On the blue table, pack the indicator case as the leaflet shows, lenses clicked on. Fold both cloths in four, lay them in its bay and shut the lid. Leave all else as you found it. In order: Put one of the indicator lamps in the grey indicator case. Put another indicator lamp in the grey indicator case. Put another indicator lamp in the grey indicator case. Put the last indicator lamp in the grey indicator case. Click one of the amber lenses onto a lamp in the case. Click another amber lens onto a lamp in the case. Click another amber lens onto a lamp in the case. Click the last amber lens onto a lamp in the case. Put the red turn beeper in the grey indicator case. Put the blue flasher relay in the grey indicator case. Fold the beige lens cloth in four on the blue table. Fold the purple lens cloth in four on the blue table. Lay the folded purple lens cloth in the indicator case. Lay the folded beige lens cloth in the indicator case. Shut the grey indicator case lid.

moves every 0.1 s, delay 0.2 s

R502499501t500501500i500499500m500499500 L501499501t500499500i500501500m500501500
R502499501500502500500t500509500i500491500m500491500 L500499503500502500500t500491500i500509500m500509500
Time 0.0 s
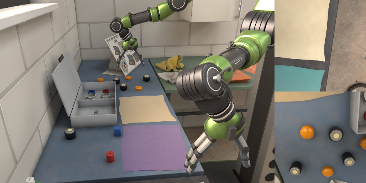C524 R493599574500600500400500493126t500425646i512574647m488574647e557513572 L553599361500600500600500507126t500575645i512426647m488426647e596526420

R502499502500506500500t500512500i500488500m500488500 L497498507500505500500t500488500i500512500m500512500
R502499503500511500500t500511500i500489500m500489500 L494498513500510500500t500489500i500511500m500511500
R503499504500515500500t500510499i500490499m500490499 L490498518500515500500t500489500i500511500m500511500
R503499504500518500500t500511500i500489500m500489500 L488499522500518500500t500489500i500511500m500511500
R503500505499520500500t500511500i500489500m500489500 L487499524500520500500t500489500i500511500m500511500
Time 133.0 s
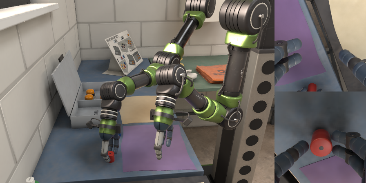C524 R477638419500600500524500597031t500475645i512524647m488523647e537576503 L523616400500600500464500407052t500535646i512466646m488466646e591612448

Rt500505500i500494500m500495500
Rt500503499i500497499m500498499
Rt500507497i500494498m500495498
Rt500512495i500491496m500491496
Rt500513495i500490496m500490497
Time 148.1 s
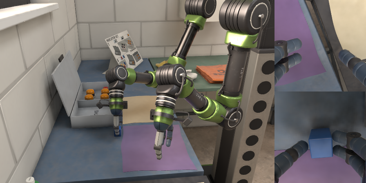C524 R481638461500600500500500600031t500475645i512524646m488523646e548600531 L523616400500600500464500407052t500535646i512466646m488466646e590612448

Rt500499500i500495500m500495500
Rt500503499i500498499m500498499
Rt500508497i500495498m500495498
Rt500514495i500493497m500493497
Ri500492497m500492497
Ri500491497m500491497
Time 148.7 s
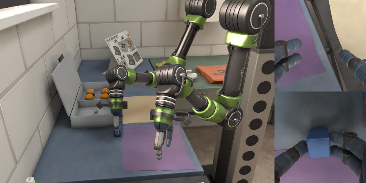C524 R481638461500600500500500600026t500477645i512521646m488520646e548600531 L523616400500600500464500407052t500535646i512466646m488466646e590612448

Rt500511497
hold
hold
R500490501
R500478502
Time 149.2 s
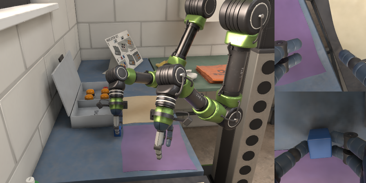C524 R481638461500600500500500600025t500478644i512521646m488520646e548600531 L523616400500600500464500407052t500535646i512466646m488466646e590612448

R500463501499499500500
R500454503499500499500
R498453508500502499500
R494460517500506499500
R488475530500512500500
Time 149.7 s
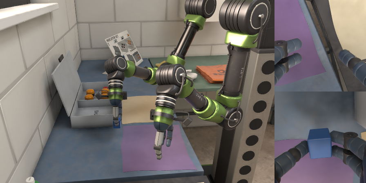C524 R481625462500600499499501600025t500478644i512521646m488520646e546599530 L523616400500600500464500407052t500535646i512466646m488466646e590612448

R483489542500517500500
R480497550500520500500
R478499552500520500500
R478500552501520500500
R478500552501521500500
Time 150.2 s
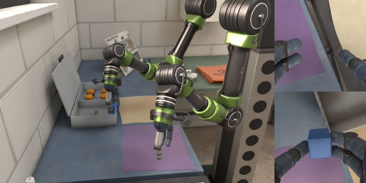C524 R473617479500600499524501597025t500478644i512521646m488520646e544600536 L523616400500600500464500407052t500535646i512466646m488466646e590612448

R478499552501521500500
R478500552500521500500
R478499552500521500500
R478500553501521500500
R478499552501520500500
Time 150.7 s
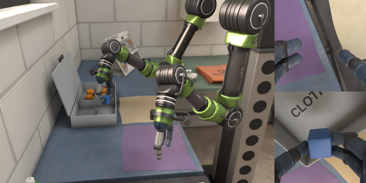C524 R464617500501600499551501586025t500478644i512521646m488520646e544601543 L523616400500600500464500407052t500535646i512466646m488466646e590612448

R478500552501520500500
R479500551500520500500
R479500552500520501500
R479500552501519501500
R478500552501519501500
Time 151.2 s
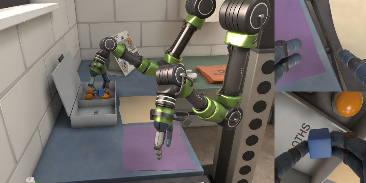C524 R453617525501600499577500564025t500478644i512521646m488520646e541601551 L523616400500600500464500407052t500535646i512466646m488466646e590612448

R478500551501519500500
R478500551500519500500
R479500551500519500500
R479500552501519500500
R479500552501519500500
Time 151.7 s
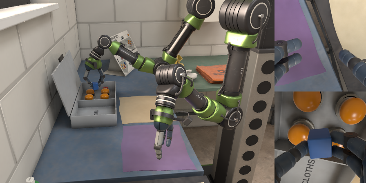C524 R444617546501600499591500541025t500478644i512521646m488520646e538600557 L523616400500600500464500407052t500535646i512466646m488466646e591612448

R479502550501519500500
R482508544501517501500
R486517535501513501500
R493527521500508501500
R497532509
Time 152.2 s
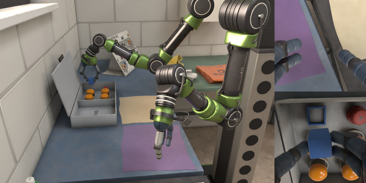C524 R434619568501600499599499514025t500478644i512521646m488520646e531596563 L523616400500600500464500407052t500535646i512466646m488466646e591612448

R500530502
R501522500
R501512500
hold
hold
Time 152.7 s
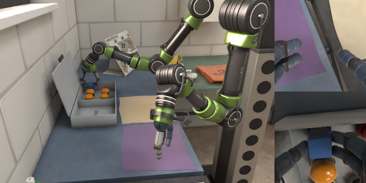C524 R433632571501600499600500510025t500478644i512521646m488520646e533597565 L523616400500600500464500407052t500535646i512466646m488466646e591612448

hold
hold
hold
hold
R501499499
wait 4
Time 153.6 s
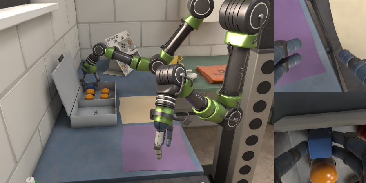C524 R433632571500600499600500510025t500478644i512521646m488520646e534597565 L523616400500600500464500407052t500535646i512466646m488466646e591612448

R502499500
R502500501
R502501501
R501503501
R501504500
R501504500
R501504500
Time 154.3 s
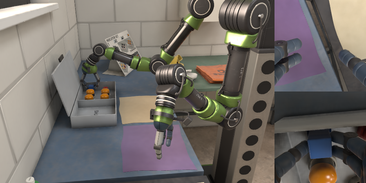C524 R433633571500600499600500510025t500478644i512521646m488520646e534597565 L523616400500600500464500407052t500535646i512466646m488466646e591612448

R501504500t500510498i500490497m500490497
R501504500
R501504500
R501504500
R501504500
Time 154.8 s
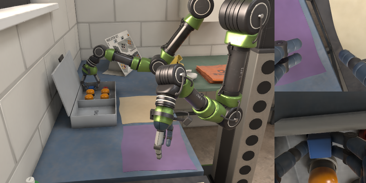C524 R433636571500600499600500510025t500478645i512520646m488520646e535598565 L523616400500600500464500407052t500535646i512466646m488466646e591612448

hold
hold
R501499500
hold
hold
hold
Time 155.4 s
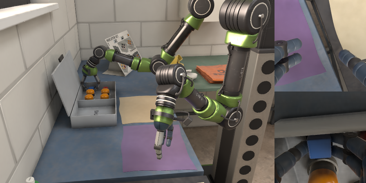C524 R433636571500600499600500510025t500478645i512520646m488520646e535598565 L523616400500600500464500407052t500535646i512466646m488466646e591612448

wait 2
Rt500506499i500495499m500495499
Rt500501500i500499500m500499500
Rt500499500i500502500m500502500
Rt500497500i500503500m500503500
Rt500497500i500503500m500503500
hold
Ri500502500m500502500
Rt500499500i500502500m500502500
hold
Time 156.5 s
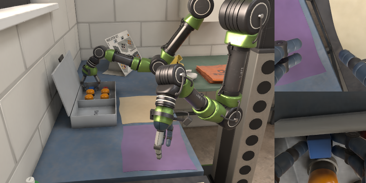C524 R433636571500600499600500510034t500474646i512525647m488525647e535598565 L523616400500600500464500407052t500535646i512466646m488466646e591612448

hold
Rm500501500
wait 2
L501500500
R501496500e499496500 Le502497501
R501492500e499492500 Le504493502
R501488500e499487500 L501500500e507488504
R501484500e499484500 Le509485505
R501481500e499481500 Le511481506
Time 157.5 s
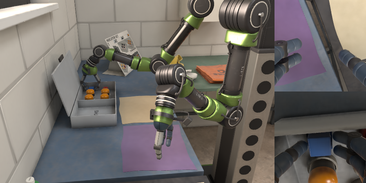C524 R433635571500600499600500510035t500473646i512526647m488526647e535597565 L523616400500600500464500407052t500535646i512466646m488466646e591611448

R501478500e499478500 Le512479506
R501476500e499476500 Le512476506
R501475500e499475500 Le512475506
R501475500e499474500 Le512474506
R501475500e499474500 Le511474506
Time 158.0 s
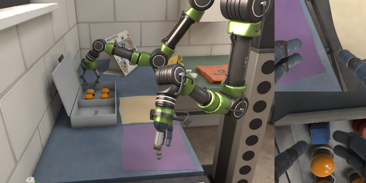C524 R433626571500600499600500510035t500473646i512526647m488526647e535589565 L523616400500600500464500407052t500535646i512466646m488466646e596603451

R501476500e499475500 Le510475505
R501478500e499478500 Le508478504
R501481500e499480500 L501499500e506481503
R501484500e499484500 Le505484502
R501487500e499487500
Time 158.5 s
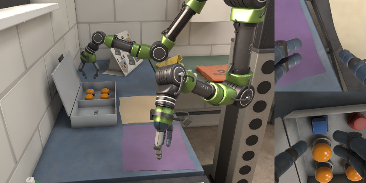C524 R433615571500600499600500510035t500473646i512526647m488526647e535578565 L523616400500600500464500407052t500535646i512466646m488466646e601592453

R501491500e499491500 L501499500
hold
hold
hold
hold
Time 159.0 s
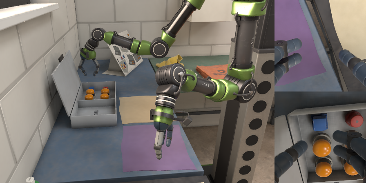C524 R433611571500600499600500510035t500473646i512526647m488526647e535573565 L523616400500600500464500407052t500535646i512466646m488466646e602587454

hold
L499499501 B499501500
L498499502 B497501500
L496499502 B495502500
L495499502 B494503500
L493499503 B493504500
L491500503 B492504500
L490500504 B491504500
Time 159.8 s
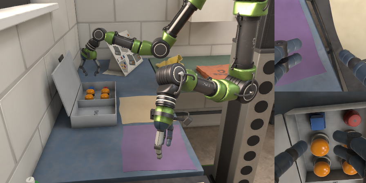C524 R435611571500600499600500510035t500473646i512526647m488526647e537573564 L523616400500600500464500407052t500535646i512466646m488466646e604587453

L489500505 B490505500
L488499506 B489505500
L487499506 B488506500
L486499506 B488506500
L485499506 B487507500
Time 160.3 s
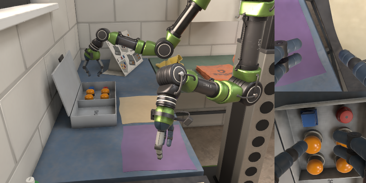C524 R441611568500600499600500510035t500473646i512526647m488526647e543573561 L524616400500600500464500407052t500535646i512466646m488466646e606587448

L483499506 B486507500
L483500507 B485507500
L483500508 B485507500
L483499508 B485507500
L482499508 B486507500
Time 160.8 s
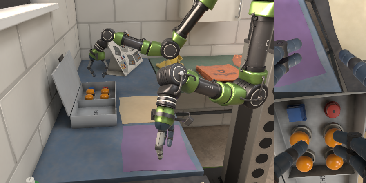C524 R449611565500600499600500510035t500473646i512526647m488526647e551573558 L524616399500600500464500407052t500535646i512466646m488466646e608587442

L482499507 B486507500
L482500507 B485508500
L483499507 B485507500
L485499507 B486507500
L485499507 B487507500
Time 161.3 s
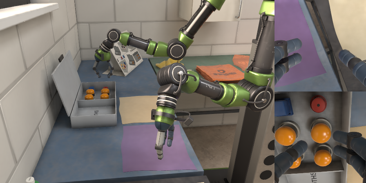C524 R457611562500600499600500510035t500473646i512526647m488526647e560573555 L524616399500600500464500407052t500535646i512466646m488466646e610587437

L485500507 B487506500
L485500506 B488505500
L486499506 B489505500
L488499506 B490505500
L489499505 B491505500
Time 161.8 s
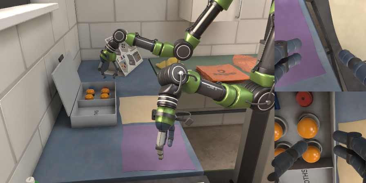C524 R464611559500600499600500510035t500473646i512526647m488526647e567573552 L524616400500600500464500407052t500535646i512466646m488466646e611586434

L491499504 B492504500
L492499503 B493504500
L494499503 B494503500
L495499502 B496502500
L497499502 B497501500
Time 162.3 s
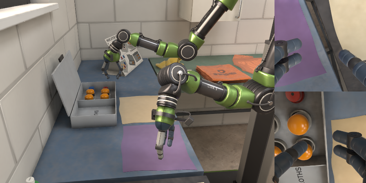C524 R469611557500600499600500510035t500473646i512526647m488526647e571573550 L524616400500600500464500407052t500535646i512466646m488466646e612586432

hold
L500500501
hold
hold
hold
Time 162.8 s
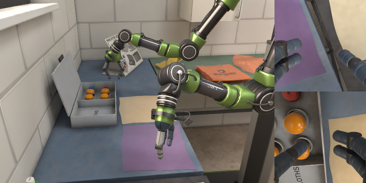C524 R470611556500600499600500510035t500473646i512526647m488526647e572573550 L524616400500600500464500407052t500535646i512466646m488466646e612585431

R502499500500499500500t500498500i500502500m500502500 L499500503500497501500t500497500i500503500m500503500
R502500499500497500500 L497501507501493503500t500495500i500505500m500505500
R502501499500495500500t500498500i500502500 L494503513502488505500t500495500
R503501499500493500500 L491504517502485507500t500498500i500501500m500501500
R503501499500492500500 L490504519503482508500t500493498i500505499m500505499
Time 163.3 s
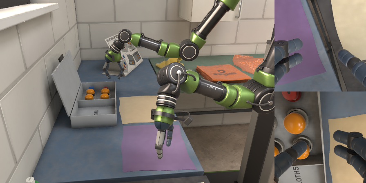C524 R470611556500600499599500512038t500472646i512527647m488527647e572573550 L523617401498600500469500405046t500532646i512469646m488469646e611585432

R504501498500492500500 L489504520503482508500t500497499i500502500m500502500
R504501498500492500500 L490505519503481508500t500492498i500506499m500506499
R504501498500492501500 L490505519503481507500t500502501i500499501m500500501
R503501498500492501500 L490505520503481507500
R503501498500492500500 L490505520503482507500
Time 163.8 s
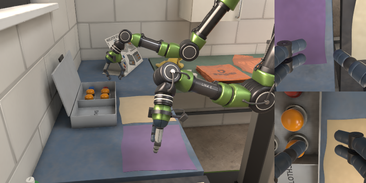C524 R471612556501600499598500522040t500471646i512528647m488528647e573573550 L518619409487599502492501400036t500527644i512473646m488473646e610585433

R503501498500492500500 L490505520503482508500i500499500m500499500
R503501498500491500500 L490505520503482508500
R504502499500491500500 L490505520503482508500
R504502499500492500500 L490504519503482508500
R504501499500492500500 L490504519505482507500
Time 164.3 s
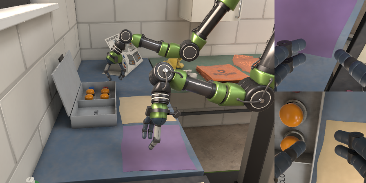C524 R472613555500600500593500536040t500471646i512528647m488528647e573574551 L512621419474597500523507403040t500529645i512472647m488472647e607584435

R503501498500492500500 L491503518507482506500
R504501498500492500500 L492503516509483505500
R504501498500492500500 L494502515510483505500
R504501498500492500500 L494501514510484505500
R503501498500492500500 L494501515511484504500
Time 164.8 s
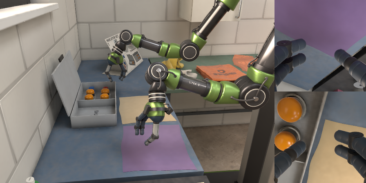C524 R473614554500600500589500546040t500471646i512528647m488528647e573574551 L508623426465594500546517413040t500529645i512472647m488472647e605584436

R503501498500492500500 L494501515511484504500
R503501498500492500500 L494502515511483504500
R503501498500492500500 L494502515511483505500
R504501498500492500500 L494502515510484505500
R504501498500492500500 L495501515510484505500
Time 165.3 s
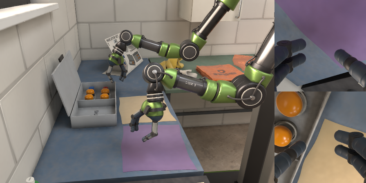C524 R474615554500600500582500558040t500471646i512528647m488528647e573574552 L504624434457590505566535433040t500529645i512472647m488472647e602583437

R504502498500492500500 L495501515511484505500
R503502498499492500500 L495501514511484505500
R503501498499492500500 L494502514511484505500
R503501498500492501500 L494502515511483505500
R504501498500492501500 L494502515511483505500
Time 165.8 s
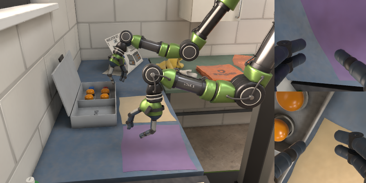C524 R475616553500600500575500567040t500471646i512528647m488528647e573573552 L502625440450586507576548455040t500529645i512472647m488472647e602583437

R504501498500491500500 L494501515511483505500
R504501498500491500500 L495501515511484504500
R503501499500492500500 L495501516510484501500
R503501499500492500500 L496500516509484498500
R503501498500492500500 L496499517509483495500
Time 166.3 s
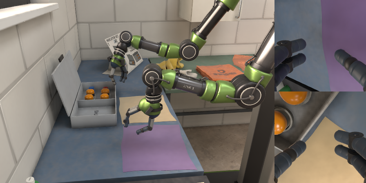C524 R477617552500600500564500577040t500471646i512528647m488528647e573573553 L498626447441581506580559488040t500529645i512472647m488472647e602583438

R503501498500492500500 L496499517509483494500
R504501498500492500500 L496499516509483493500
R504501498500492500500 L496498516509484493500
R504501498500492500500 L497499517509484493500
R504501498500492500500 L497499517509484493500
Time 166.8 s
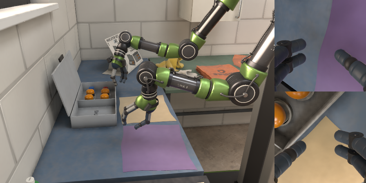C524 R478618552500600500555500583040t500471646i512528647m488528647e572573553 L496626454446584503584553514040t500529645i512472647m488472647e597581439

R503501498500492500500 L497499517509484493500
R504501498500492500500 L497499516509484493500
R503501498500492500500 L497499516509483493500
R504501498500492500500 L496498516509483493500
R503501498500492500500 L497499516509483492500
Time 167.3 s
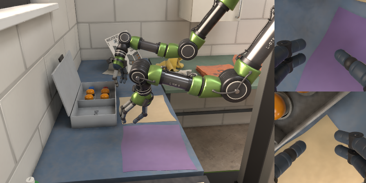C524 R479619551500600500545500590040t500471646i512528647m488528647e572572553 L495626462455589502582540541040t500529645i512472647m488472647e590578441

R504502498500492500500 L496498516509484493500
R503502498500492500500 L497499516509483493500
R503502498500492500500 L497499517509483493500
R503502498500492500500 L497499517508483493500
R503503498500491500500 L497500517506483493500
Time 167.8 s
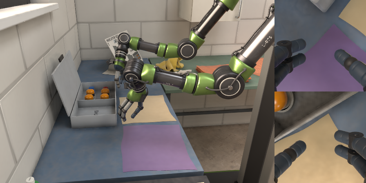C524 R480620550500600500532500595040t500471646i512528647m488528647e571572553 L493626470466594504569523568040t500529645i512472647m488472647e584575442

R502504498500491500500 L497500516504482493500
R502505498500492500500 L497501516503481493500
R502505498500492500500 L497501516502481493500
R502505498500492500500 L497500516502482493500
R502505499500492500500 L497500517502482493500
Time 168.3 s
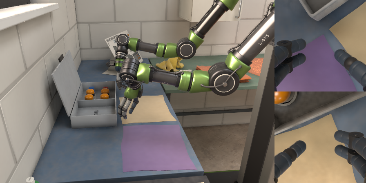C524 R480622549500600500519500598040t500471646i512528647m488528647e569571553 L491627477476597502549510586040t500529645i512472647m488472647e581572445

R502506499500492500500 L497501516502482493500
R502506498500492500500 L496501516502481493500
R502505498500492501500 L497501516502481493500
R502505498500492501500 L497501516502481493500
R502505498500492500500 L497500515502482493500
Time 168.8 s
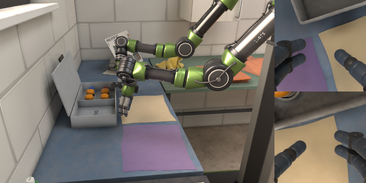C524 R481625549500600500508500600040t500471646i512528647m488528647e568570553 L490627484486599500527504596040t500529645i512472647m488472647e577570447

R501505498500492500500 L498501514501484494500
R501504498500494500500 L498500512501486495500
R502503499500495500500 L499500509501489496500
L499499506501492497500
R502500499500498500500 L500499503
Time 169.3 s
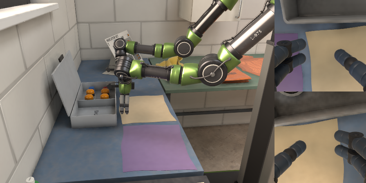C524 R481628549500600500496500600040t500471646i512528647m488528647e566569553 L488628492498600499499501600040t500529645i512472647m488472647e573566451

hold
hold
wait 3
L502499498
hold
hold
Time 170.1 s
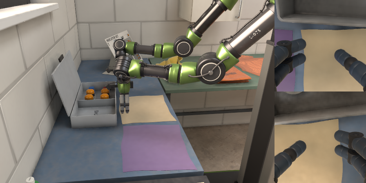C524 R481628548500600499493501600040t500471646i512528647m488528647e566568553 L488628493500600500494500600040t500529645i512472647m488472647e572565451

hold
R501502499 L501502499
R501506499501500500500 L501507499
R501512499 L501512500500499500500
R502516498 L502516500
R502518499 L502519500
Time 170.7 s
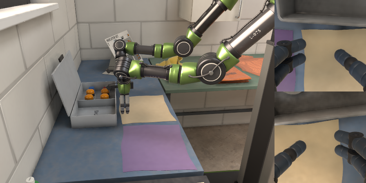C524 R481629548500600500493500600040t500471646i512528647m488528647e566568553 L488629493500600500494500600040t500529645i512472647m488472647e572566451

R502519499 L502520500
R501517499 L502518500501500500500
R501515499 L502515500
R501511499 L501510500
R502507499 L501507500
